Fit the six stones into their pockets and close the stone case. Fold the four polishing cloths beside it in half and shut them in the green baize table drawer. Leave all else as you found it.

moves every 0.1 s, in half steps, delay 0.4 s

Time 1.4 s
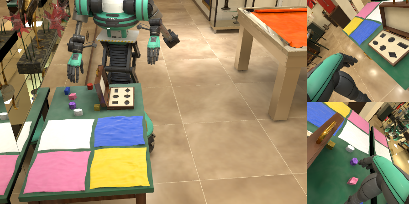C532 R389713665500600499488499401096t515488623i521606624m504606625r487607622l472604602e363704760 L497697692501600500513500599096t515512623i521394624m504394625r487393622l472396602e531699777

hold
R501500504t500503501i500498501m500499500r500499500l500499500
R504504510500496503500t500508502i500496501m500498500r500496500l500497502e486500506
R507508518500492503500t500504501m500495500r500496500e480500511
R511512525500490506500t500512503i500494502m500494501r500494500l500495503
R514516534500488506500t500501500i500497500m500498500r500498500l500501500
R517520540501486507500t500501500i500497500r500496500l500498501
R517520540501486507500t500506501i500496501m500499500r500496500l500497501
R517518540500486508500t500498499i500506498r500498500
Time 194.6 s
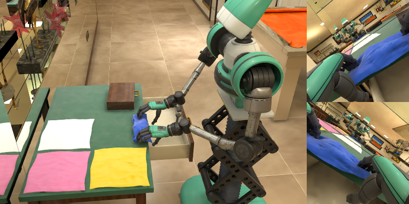C532 R490751605449584485416447488076t515502625i521592625m504594626r487592622l473594607e581687678 L491752558447584505585553504075t515498625i521409625m504408626r488408622l473407608e599711498

R483478500494502523500t500507500i500495500r500495500l500496500 L499482499500498523500t500501500i500501500m500501500r500501500
R486480500496502521500t500499500i500498500m500499500r500500499l500498500 L503482500500498523500t500497500i500503500m500505500r500503500l500501500
R492480500496502518500t500503500i500494500m500495500r500496500l500495500 L506484500500500520500t500493500i500505500m500503500r500505500l500503500
R499482499497502514500t500503500i500495500r500495500l500496500 L507484501500500514500t500501500i500501500m500501500r500501500l500501500
R503484500499500510500t500508500i500495500m500491500r500495500l500494500 L508482500501500510500t500497500i500505500m500504500r500505500l500504500
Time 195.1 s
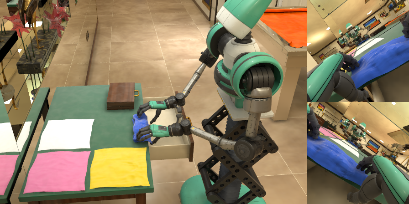C532 R488747604438576482424436490068t515506625i521588625m504590625r487589622l473590609e583690676 L490748558436577504577564505066t515493625i521413625m504410625r488413622l473412610e600711499

R506486500t500504500i500495500m500495500r500495500l499495500 L508484500t500497500i500505500m500510500r500505500l500504500
R506486500t500506500i500495500m500492500r500495500l499494500 L506486500t500491500i500509500m500512500r500509500l500508500
R504488501t500503500i500495500m500495500r500495500l500494500 L503488500t500490500i500505500m500507500r500505500l500503500
R501490501t500504500i500495500m500495500r500495500 L503490500t500496500i500505500m500505500r500505500l500503500
Rt500504500i500496500m500496500r500495500 Lt500496500i500504500m500503500r500503500l500503500
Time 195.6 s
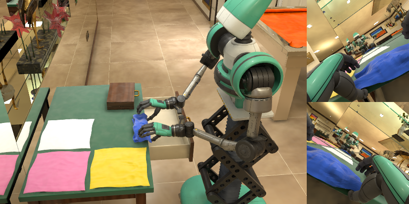C532 R486743604428567481433426492053t515513625i521580625m504582625r487582622l473582609e584690676 L491743558426567505567574506059t515490625i521418625m504415625r488418622l473416610e602711497

R500498500t500504500 Lt500495499r500506500l500507500
Rt500508499i500496500r500493500l500495500 Lt500499500i500501500r500501500l500499500
Rt500501500i500499500m500499500r500499500l500499500 Lt500495500i500505500m500504500r500504500l500502500
R501500501t500504500i500497500m500496500r500497500l500497500 Lt501491498i500505499m500503499r500504500l500505499
Rt501512498i500494499m500496499r500496500l500496500 L501500499t500499500i500501500m500501500r500501500l500500499
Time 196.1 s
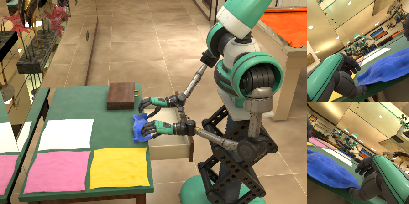C532 R487740604428567481433426492041t515518625i521573625m504574625r487575622l473575609e584690677 L492741558426567504567574506040t515481625i521426625m504427625r488426622l473423610e602711497

Rt500501500i500499500m500499500r500498500l500499500 Lt500496499i500502500m500501500r500503500l500502500
Rt500504499i500498500m500498500r500497500l500497500 Lt501487497i500507499m500504500r500504500l500505500
Rt499498501i500500501m500499501r500498500l500499500 Lt500499500i500503500m500503500r500502500l500504500
R501500499t500502500i500496500m500496500r500497500l500497500 L501500501t500501501i500502500m500504500r500502500l500504500
R503502500t500501500i500499500m500499500r500496500l500496500 L504502501t500499500i500502500m500501500r500504500l500505500
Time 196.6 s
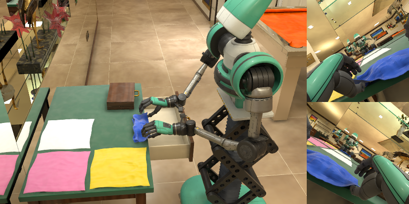C532 R487740605428567481433426492028t515526624i521568625m504570625r487569622l473571609e584689677 L492741558426567504567574506027t516473624i521431625m504430625r488431622l472428609e602711497

R506506500t501512497i500493498m500496499r500496500l500495500 L504506501t500503501i500500501r500502500l500501500
R507506501t500502500i500496500m500496500r500496500l500498500 L506506500t500498501i500503501m500504501r500506500l500505500
R507506501t500501501m500494500r500494500l500496500 L506506500i500504500m500504500r500505500l500505500
R506506500t499499502i500498501r500494500l500496500 L506506500t500496500i500507499m500505500r500506500
R506506500t500502501i500496500m500495500r500494500l500496500 L506506500t499495500i500506500m500506500r500506500l500505500
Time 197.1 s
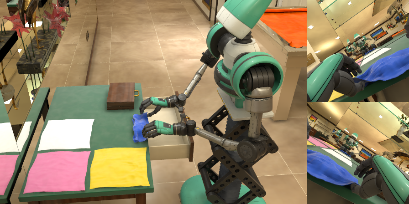C532 R488741604428567481433426492022t515529624i521565625m504567625r487565622l473567609e584689677 L493742558426567505567574506020t515470624i521436625m504434625r488435622l472433609e603711497

R506504500t500504500i500495500m500495500r500494500l500496500 L506504500t499495500i500505500r500506500l500505500
R503502500t500506500i500495500m500495500r500494500l500496500 L503504500t500496500i500505500m500505500r500506500l501505500
Rt500505500i500495500m500495500r500494500l500496500 Lt500495500i500506500m500506500r500506500l501505500
Rt500505500i500495500m500495500r500494500l500495500 Lt500495500i500505500m500506500r500506500l500505500
R500500500t500505500i500494500m500495500l500495500 Lt500495500i500506499m500506500l500505500
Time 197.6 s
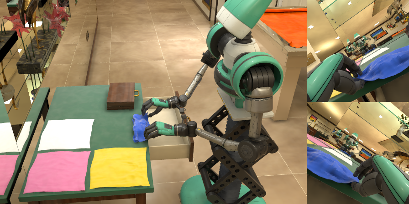C532 R489742605428567481433426492012t515533625i521560625m504560625r487556622l473561609e585690677 L494743558426567505567574506011t515466624i521442625m504440625r488443622l472440609e603711497

Rt500507500i500494499m500495500l500495500 Lt500493499i500506498m500506499l500504500
Rt500508499i500493498m500494499l500495500 Lt500492499m500506499
Rt500511496i499493498m500496498 Lt501484494i499510496m500505497
Rt502526489i498485494m501492495 Lt503471487i498517493m501508495l500501500
Rt504538481i497478491m501489494 Lt505461478i497524488m501510493
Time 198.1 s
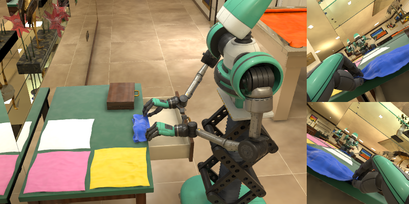C532 R490743605428567481433426492000t515538625i521554626m504553626r487548622l473554609e585690677 L494744558426567504567574506000t515462625i521448626m504448626r488452622l472448609e603711497

R500492500500500497500t505541478i498477489m501488494 L500492500500498497500t505462479m501509495
R499482501501500493500 L500482500499500493500
R497466503503500489500 L500464497499500487500
R497448503504500482500 L499446496498500482500
R497434503504500476500t504538479e476448538 L500432497500502475500e497498494
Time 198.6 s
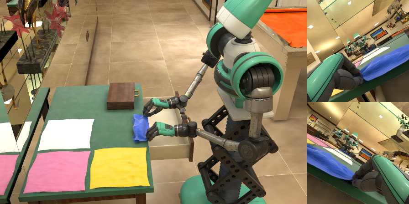C532 R490743605428567481433426492000t515540626i521551626m504551626r487547622l473549609e585690677 L494744558426567505567574506000t514459625i518448626m503452625r488453622l472451609e603711497

R499426501506498472500 L499426499500502472500e482498493
R499424501504498470500 L500424500500502472500e469500497
R499422504504498470500 L500424503498502470500
R500424506505498469500 L501422504500504469500
R501424504505496469500 L501422504500504469500
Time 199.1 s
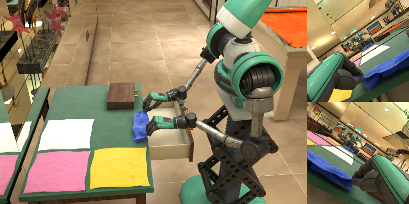C532 R490731606439578483423437490000t516542625i521551626m506551626r487547622l473549609e581679685 L495732557438578504578562506000t515458625i521448626m504452625r488453622l472451609e604711496

R503426506505498469500 L503424503501504470500e435498531
R501424507505498469500 L503426503500502469500e417490522
R506428511505498469500 L504428507498502470500e400478513
R511432517504498470500 L510432516498502470500e393468512
R520444528504498470500 L520442528500504469500e400464516
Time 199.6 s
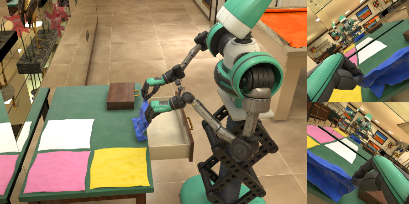C532 R490714607460590486410458486000t516542625i521551626m506552626r487547622l473549609e574666690 L495715558458591505591542504000t515458624i521448626m504452625r488453622l472451609e594711499

R529454542506496472500 L530452541500502472500e408460522
R531470554506496475500 L533470552500502475500e424460523
R530488561504498476500 L530490558500502477500e438462523
R524508564503500480500 L526508562500502480500e451468521
R519524564503500483500 L519524564500500483500e460472517
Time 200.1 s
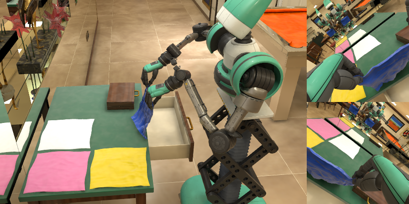C532 R494697611485598490403483483000t516543625i521552626m506552627r487547622l473549609e571653693 L499697562483598506599516502000t515457624i521447626m504452625r488453622l472451609e571705504

R516540555503500486500 L513540555500500486500i497525488e470476507
R512554545503498489500 L512552542500500489500e480480492
R509566528501498490500 L507564527501502493500e487486476
R504570513 L503570511503500494500e491488463
R504566501501500496500 L501568501501500496500e497494466
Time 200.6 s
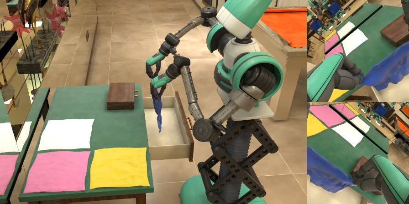C532 R502696628505600494402503482000t516543624i522552626m506552627r487547622l473549609e582629696 L507697578503600506600496501000t515457624i521447626m504452625r488453622l472451609e554695510

R503554500 L501556499501500496500e507502476
R501538499t504536480 L501540499
R500524500 L500526500
R501512501 L500514500
hold
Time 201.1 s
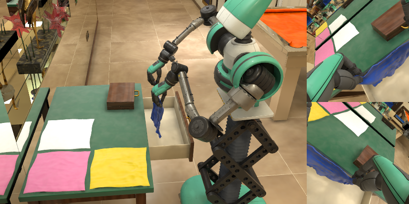C532 R504712633511599495402510481000t516543624i522552626m506553627r487547622l473549609e579634696 L508713583509599506600491501000t515457624i522448626m504452625r488453622l472451609e552693503

R500500500
hold
hold
hold
hold
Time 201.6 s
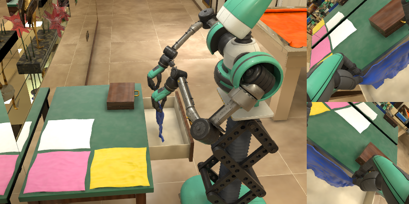C532 R504717633511599495402510481000t516543624i522552626m506553627r487547622l473549609e579636696 L509718583510599506599490500000t515457624i522448626m504452625r488453622l472451609e553694502

hold
hold
R500500500500500497500
hold
hold
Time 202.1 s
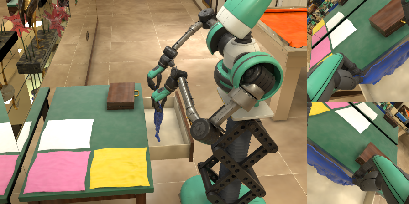C532 R504717633511599495402510481000t516543624i522552626m506553627r487547622l473549609e579636696 L509718583510599506599490500000t515457624i522448626m504452625r488453622l472451609e553694502

hold
hold
hold
hold
hold
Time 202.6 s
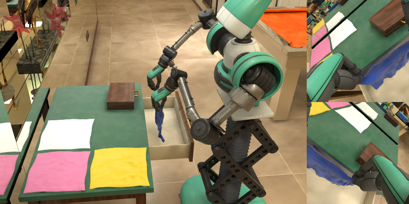C532 R504717633512599495402511481000t516543624i522552626m506553627r487547622l473549609e579636696 L509718583510599506599490500000t515457624i522448626m504452625r488453622l472451609e553694502

hold
hold
hold
hold
hold
